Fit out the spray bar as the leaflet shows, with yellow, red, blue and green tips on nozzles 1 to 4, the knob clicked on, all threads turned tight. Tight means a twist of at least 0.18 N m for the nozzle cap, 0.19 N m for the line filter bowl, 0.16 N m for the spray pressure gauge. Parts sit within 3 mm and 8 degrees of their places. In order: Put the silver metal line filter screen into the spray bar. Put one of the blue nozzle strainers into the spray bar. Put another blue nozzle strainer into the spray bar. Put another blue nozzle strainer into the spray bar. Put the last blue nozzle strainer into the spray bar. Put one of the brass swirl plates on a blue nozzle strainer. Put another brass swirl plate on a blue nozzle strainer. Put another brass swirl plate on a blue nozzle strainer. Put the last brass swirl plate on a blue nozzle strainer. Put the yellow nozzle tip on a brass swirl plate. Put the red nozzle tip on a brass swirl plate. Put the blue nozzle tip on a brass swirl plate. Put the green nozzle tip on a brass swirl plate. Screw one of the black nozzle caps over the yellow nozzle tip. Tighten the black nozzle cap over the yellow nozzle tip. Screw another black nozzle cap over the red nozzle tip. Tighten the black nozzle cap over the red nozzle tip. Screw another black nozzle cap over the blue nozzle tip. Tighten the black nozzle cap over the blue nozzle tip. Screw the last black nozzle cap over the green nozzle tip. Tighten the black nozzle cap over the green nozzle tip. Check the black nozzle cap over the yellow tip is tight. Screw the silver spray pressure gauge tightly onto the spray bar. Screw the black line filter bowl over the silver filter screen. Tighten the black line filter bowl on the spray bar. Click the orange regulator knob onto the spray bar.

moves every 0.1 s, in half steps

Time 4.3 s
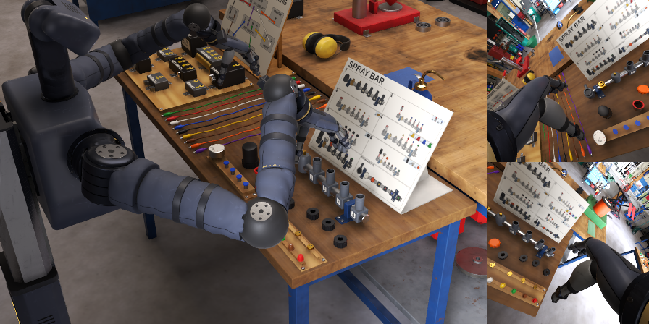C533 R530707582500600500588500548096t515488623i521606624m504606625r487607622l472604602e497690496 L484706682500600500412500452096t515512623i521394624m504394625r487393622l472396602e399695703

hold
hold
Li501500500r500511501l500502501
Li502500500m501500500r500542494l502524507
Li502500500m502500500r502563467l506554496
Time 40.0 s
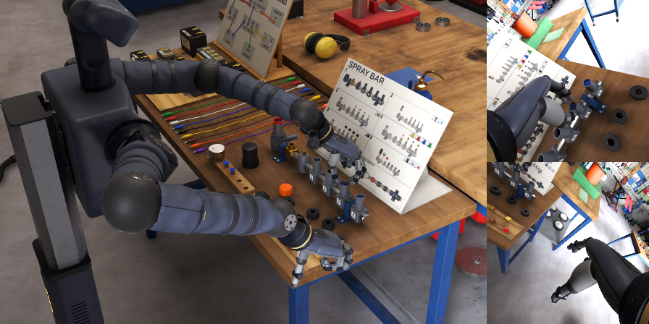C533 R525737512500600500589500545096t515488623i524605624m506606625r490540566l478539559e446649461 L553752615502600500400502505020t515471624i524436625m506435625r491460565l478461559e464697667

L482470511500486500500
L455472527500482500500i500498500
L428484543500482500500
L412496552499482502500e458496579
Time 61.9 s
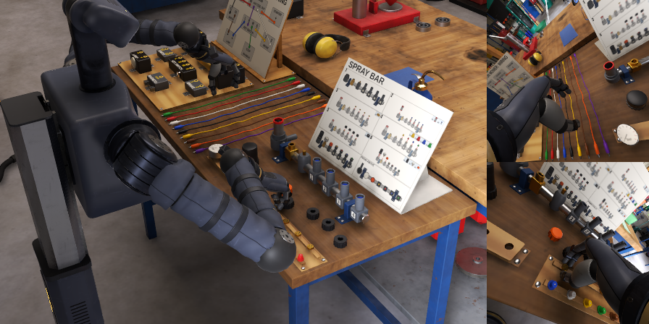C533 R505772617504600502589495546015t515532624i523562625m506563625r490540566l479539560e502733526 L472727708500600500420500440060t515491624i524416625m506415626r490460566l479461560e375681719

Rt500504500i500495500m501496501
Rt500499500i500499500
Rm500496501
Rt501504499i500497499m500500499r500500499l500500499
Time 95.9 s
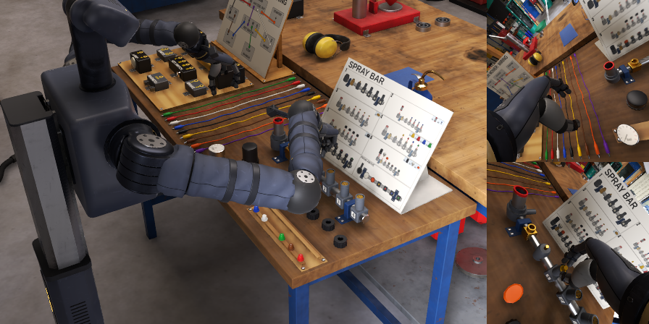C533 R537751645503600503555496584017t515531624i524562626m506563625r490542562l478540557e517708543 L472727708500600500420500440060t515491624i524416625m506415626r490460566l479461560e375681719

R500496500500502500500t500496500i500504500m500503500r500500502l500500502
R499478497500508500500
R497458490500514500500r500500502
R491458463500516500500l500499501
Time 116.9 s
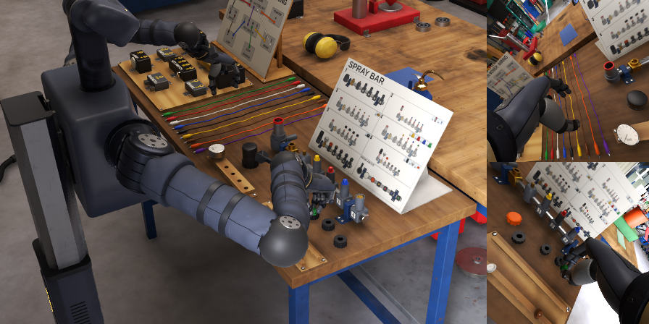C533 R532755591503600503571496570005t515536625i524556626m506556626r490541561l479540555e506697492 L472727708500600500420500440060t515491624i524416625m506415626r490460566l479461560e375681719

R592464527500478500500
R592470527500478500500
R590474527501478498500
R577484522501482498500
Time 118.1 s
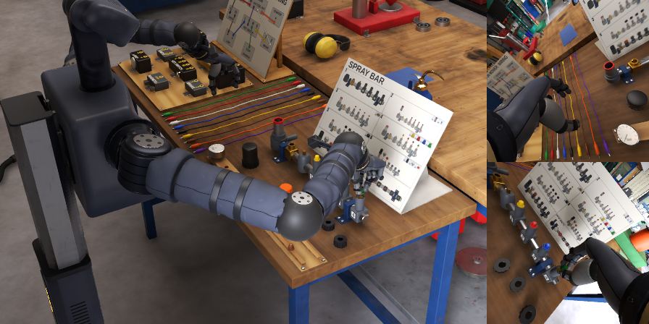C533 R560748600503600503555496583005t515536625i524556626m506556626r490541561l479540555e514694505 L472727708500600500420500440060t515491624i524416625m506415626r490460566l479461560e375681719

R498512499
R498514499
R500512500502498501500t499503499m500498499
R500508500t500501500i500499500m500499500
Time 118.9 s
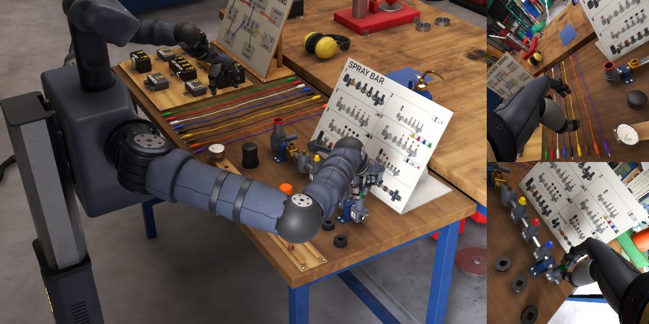C533 R560751600503600504555495584010t514533625i524559626m506557625r490541561l479540555e513696505 L472727708500600500420500440060t515491624i524416625m506415626r490460566l479461560e375681719

R500500500i500505500m500507501r500500502l500500502
Ri500503499m500506500r500499503
Rt500500499i500501499m501505500r500499503
Rm501501500l500500502
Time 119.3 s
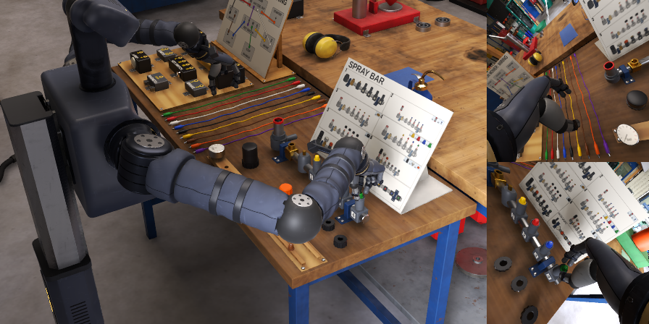C533 R560751600502600504555495584018t515531624i524563625m506565625r490540564l479540557e513696505 L472727708500600500420500440060t515491624i524416625m506415626r490460566l479461560e375681719

Rm500499500r500500502
Rm500498500
Rl500499501
Ri500499500
hold
R500496500t500495500i500505500m500505500
R497478501500496500500t500486500i500514500m500514500
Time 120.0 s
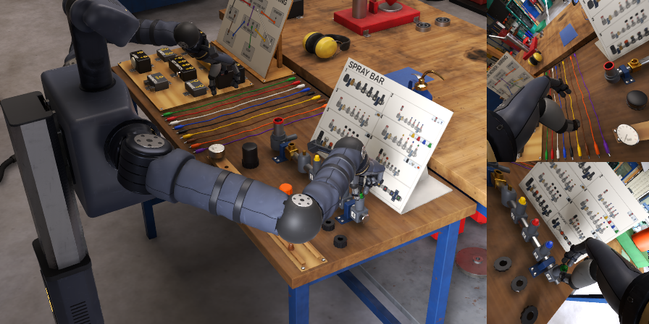C533 R560751600502600504555495584019t515530624i524563625m507564625r490540566l478539559e513696505 L472727708500600500420500440060t515491624i524416625m506415626r490460566l479461560e375681719

R492458504497490501500e504474499
R475458512497488501500
R454470522499488502500
R431494534499488502500
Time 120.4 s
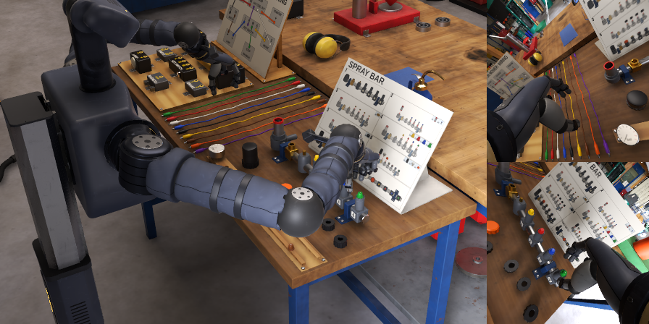C533 R556744602502600503549497587044t515518624i524576625m507576625r490540566l478539559e514692505 L472727708500600500420500440060t515491624i524416625m506415626r490460566l479461560e375681719

R417516544497488501500
R412534546497488501500
R415542545497490501500
R415550543499490502500
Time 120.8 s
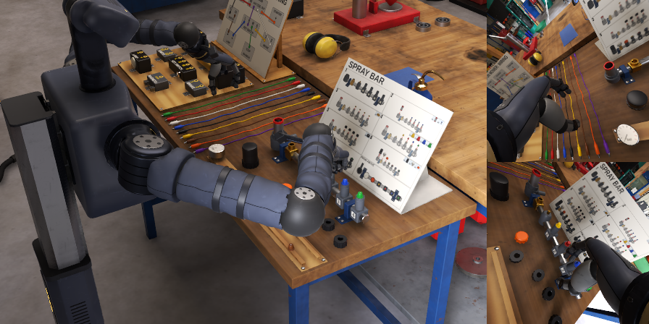C533 R536749612501600501540499592044t515517624i524576625m507577625r490540566l478539559e515695509 L472727708500600500420500440060t515491624i524416625m506415626r490460566l479461560e375681719

R418554542499488502500
R421558540497488501500e505530540
R428558537498488499500
R446550528
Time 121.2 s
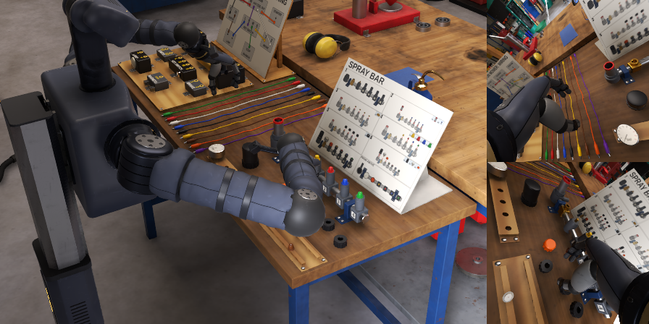C533 R521760619500600500533500594044t515517624i524576625m507577625r490540566l478539559e516702517 L472727708500600500420500440060t515491624i524416625m506415626r490460566l479461560e375681719

R464540517
R485524507
hold
R501500498
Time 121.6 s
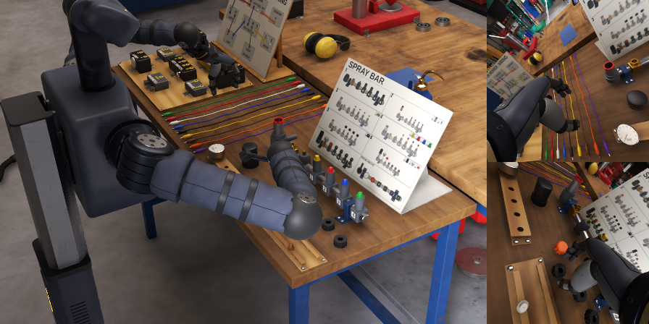C533 R515767622500600500531500595044t515517624i524576625m507577625r490540566l478539559e516707520 L472727708500600500420500440060t515491624i524416625m506415626r490460566l479461560e375681719

hold
hold
R499510497
R497522497
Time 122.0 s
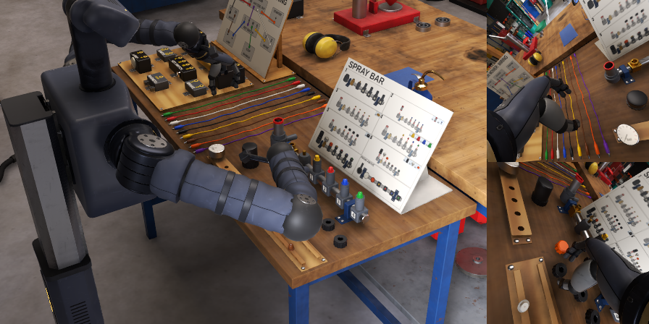C533 R515769622500600500531500595044t515517624i524576625m507577625r490540566l478539559e515707520 L472727708500600500420500440060t515491624i524416625m506415626r490460566l479461560e375681719

R497528497499500502500
R498526499
R500516500
hold
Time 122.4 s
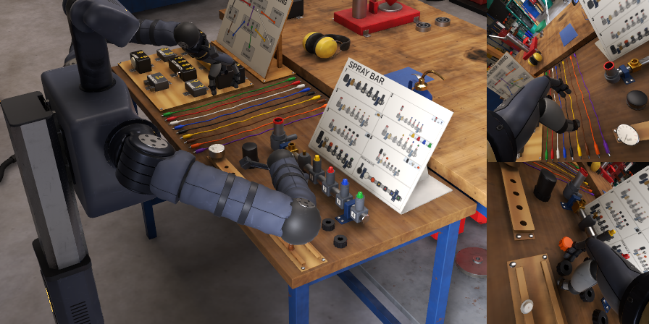C533 R514773622500600500531500595044t515517624i524576625m507577625r490540566l478539559e515709520 L472727708500600500420500440060t515491624i524416625m506415626r490460566l479461560e375681719

hold
Rt500504500i500496500m500496500
Rt500505500m500495500
Ri500496500m500495500
Rt500504500i500496500m500495500
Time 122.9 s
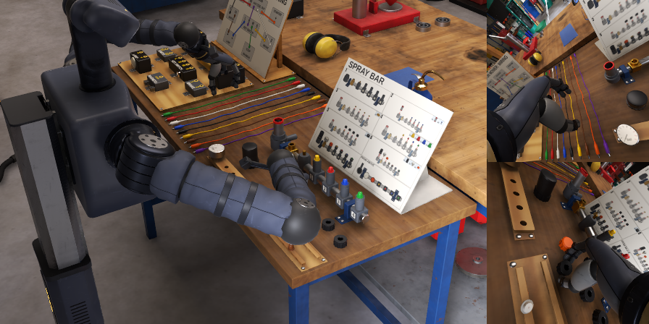C533 R514773622499600500531500595035t515522624i524572625m507571625r490540566l478539559e515709520 L472727708500600500420500440060t515491624i524416625m506415626r490460566l479461560e375681719

Ri500496500m500495500
Rt500503500i500496500m500495500
Rt500503500i500496500m500495500
Rt500498500i500496500m500500499
Rt500501500i499500500m500499499
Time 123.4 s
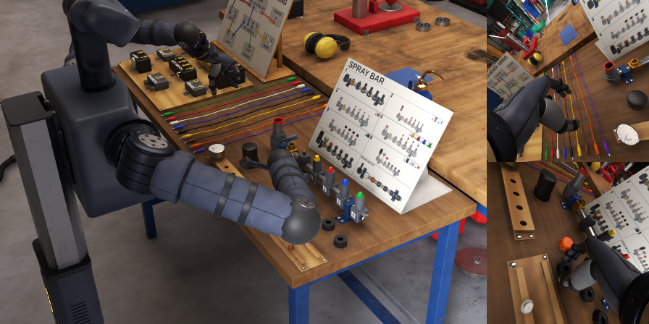C533 R514773622500600500531500595029t515523624i524567625m507567626r490540566l478539559e515709520 L472727708500600500420500440060t515491624i524416625m506415626r490460566l479461560e375681719

Rt500506499i499499500m500497499r500500499l501500499
Rt500508499r500500497l501500497
Rt500505499
Rt500505499i500498499m500497499r500500497l500500497
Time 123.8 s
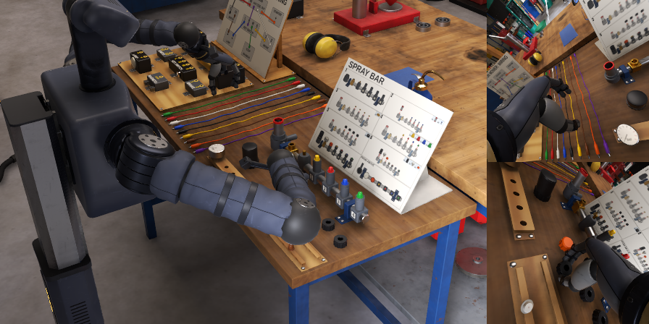C533 R514773622500600500531500595028t515524624i523567626m507567625r491540563l479539557e515709520 L472727708500600500420500440060t515491624i524416625m506415626r490460566l479461560e375681719

Rr500500497
Rm500496499l500501498
R500496500500496500500t500506499r499501498l500501498
R502480501500484500500r499501498
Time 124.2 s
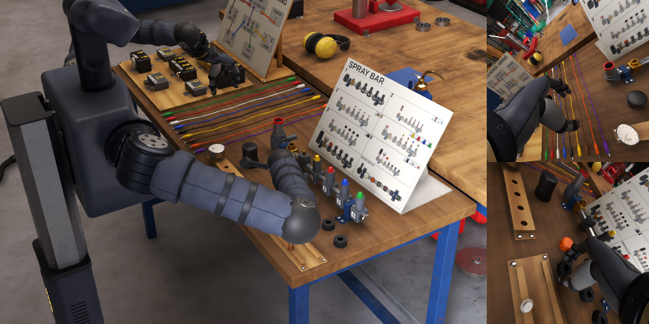C533 R514772622499600500529500596028t515524624i524567625m507566625r490541560l479540554e515709520 L472727708500600500420500440060t515491624i524416625m506415626r490460566l479461560e375681719

R507462504500470500500l500501498
R518442517500464500500t500507499r500501498
R528430529500462500500
R537428540500462500500i500497499m499495498r500501498l500501499
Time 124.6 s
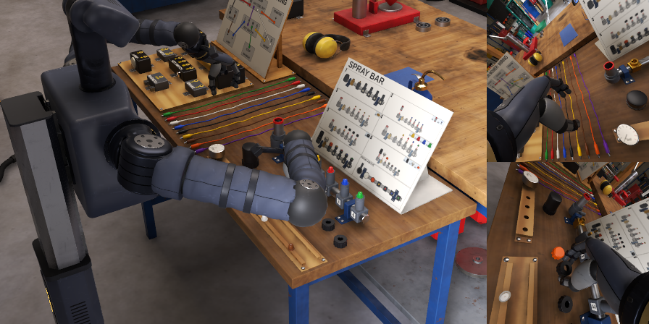C533 R519760626500600500502500600028t515524624i524567625m507566625r490542558l478541552e518700523 L472727708500600500420500440060t515491624i524416625m506415626r490460566l479461560e375681719

R545432547500462500500t501508498i500496499m499494498
R550436551500462500500r500501499
R551440554500462500500i499497500r500501499l500500499
R551450555500462500500
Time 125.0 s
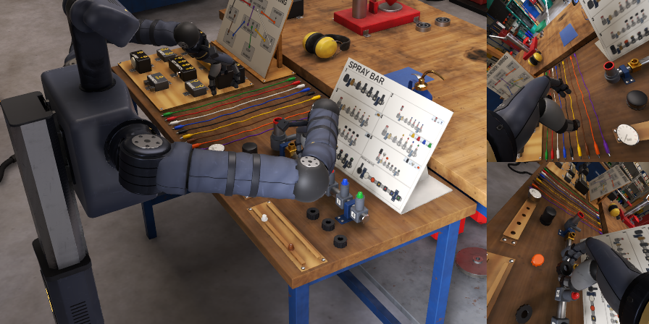C533 R530746637500600499475501597027t516524624i524567625m506566625r490543556l478542551e520695536 L472727708500600500420500440060t515491624i524416625m506415626r490460566l479461560e375681719

R549466553502462501500
R537490540502462501500
R525514526500464500500
R513530511501478498500t499508498e493506546
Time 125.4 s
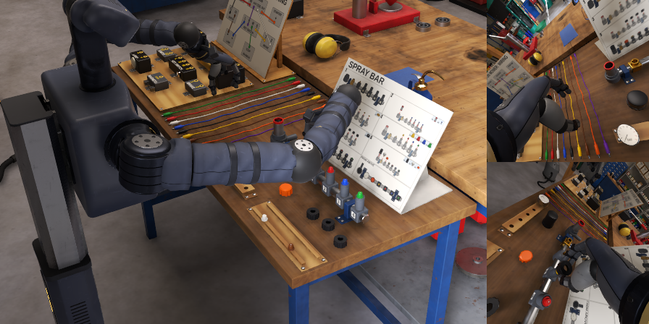C533 R536745645499600500452500588027t516524624i524567625m506566625r490543556l478542551e518696554 L472727708500600500420500440060t515491624i524416625m506415626r490460566l479461560e375681719

R506534502501492498500
R503522499
hold
hold
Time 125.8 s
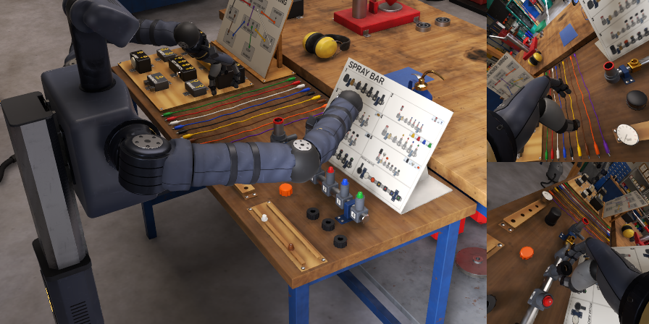C533 R537749646500600500449500586027t515524624i524567625m506566625r490543556l478542551e517697557 L473727708500600500420500440060t515491624i524416625m506415626r490460566l479461560e375681719

hold
hold
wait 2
R499504497
R498508499
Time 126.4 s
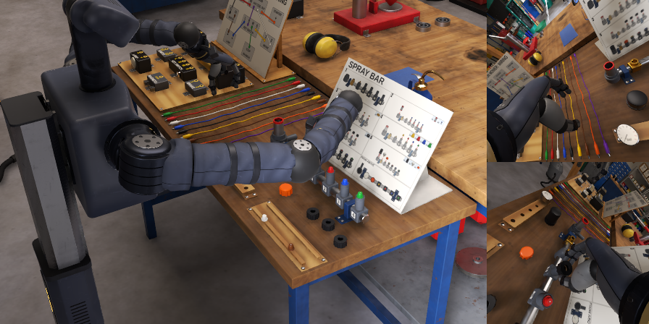C533 R537750645500600500449500586027t515524624i524567625m506566625r490543556l478542551e517697556 L472727708500600500420500440060t515491624i524416625m506415626r490460566l479461560e375681719

R498512499
R498512499
R500510500
R501510498
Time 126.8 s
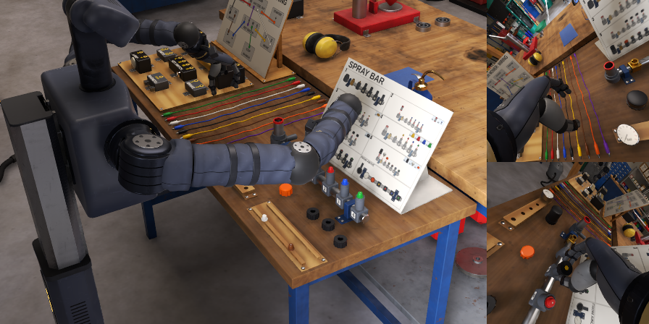C533 R537752646500600500449500586027t515524624i524567625m506566625r490543556l478542551e517698557 L472727708500600500420500440060t515491624i524416625m506415626r490460566l479461560e375681719

R501508498
R501506498
R499506497
R501506498
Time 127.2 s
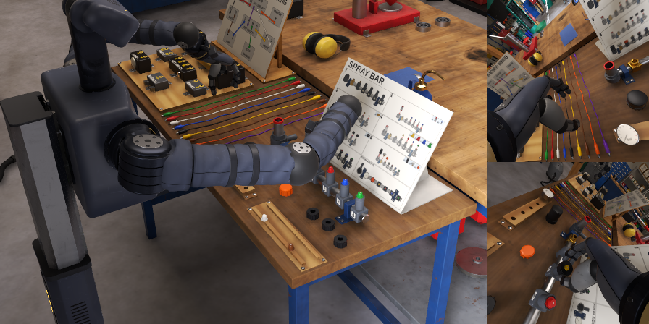C533 R537753646500600500449500586027t515524624i524567625m506566625r490543556l478542551e517699557 L472727708500600500420500440060t515491624i524416625m506415626r490460566l479461560e375681719

R501506498
R500500500
R501500498
hold
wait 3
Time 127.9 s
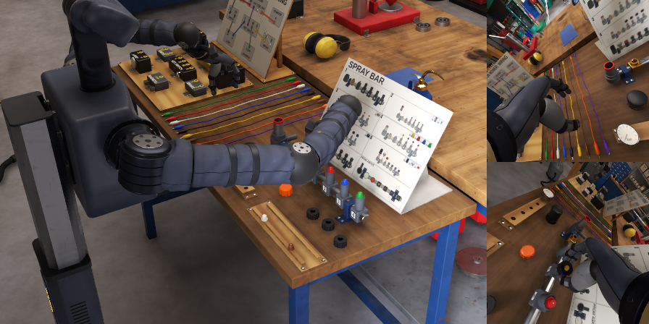C533 R537753646500600500449500586027t514524624i523567625m506566625r490543556l478542551e517699557 L472727708500600500420500440060t515491624i524416625m506415626r490460566l479461560e375681719

R501502498498536499500t501510499i500496499m500493498
R503502499498572499500t502515497i499493498m500491497
R501500496500582500500t502517497
R501502498502578501500i499493498m500490496e511468455
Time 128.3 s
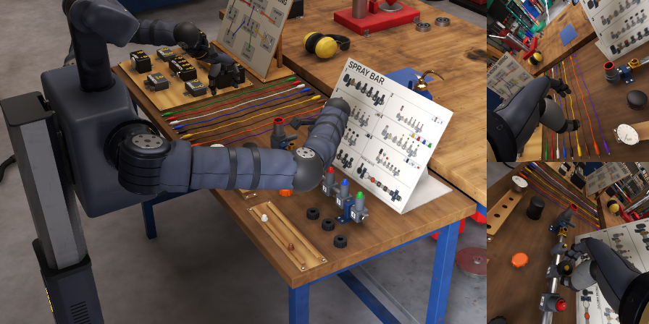C533 R537753645500600499487501599026t515525624i524567625m506566625r490543556l478542551e519697547 L472727708500600500420500440060t515491624i524416625m506415626r490460566l479461560e375681719

R500502500502574501500t501515496i499492498e508470471
R498502499500574500500
R498502499500574500500
R498502499500574500500
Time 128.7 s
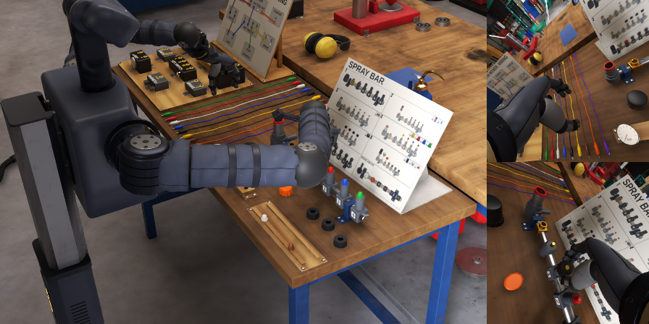C533 R537753645499600500534501594026t514525624i524567625m506566625r490543556l478542551e520691544 L472727708500600500420500440060t515491624i524416625m506415626r490460566l479461560e375681719

R498502499500580500500
R498502499498596499500
R498502499498608499500
R500502500499612497500
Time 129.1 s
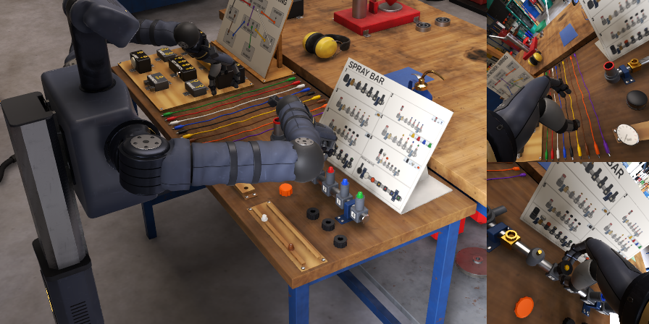C533 R537753645499600500589501545026t514525624i524566625m506566625r490543556l478542551e519693553 L472727708500600500420500440060t515491624i524416625m506415626r490460566l479461560e375681719

R500502500499612497500e471514598
R498502499498614499500
R498502499500614500500t503516496
R499502502500612500500e445510606
